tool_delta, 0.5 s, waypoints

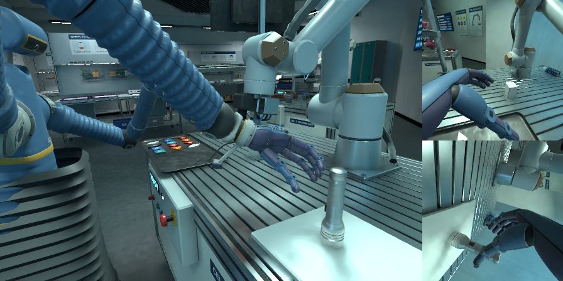R 193 231 482, 55 56 -62, 75 0 66, 71, tips 15 -2 142, 23 84 142, 6 85 142, -10 85 137. L -92 127 1101, 47 66 -59, -85 16 -50, 116, tips 15 27 139, 23 -111 142, 6 -111 142, -11 -111 137. Camera 367, -1 26 96, 100 5 0

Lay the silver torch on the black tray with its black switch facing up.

R496499555515500510474t500514501i500486500m500485500r500486500 L500500501500500500500
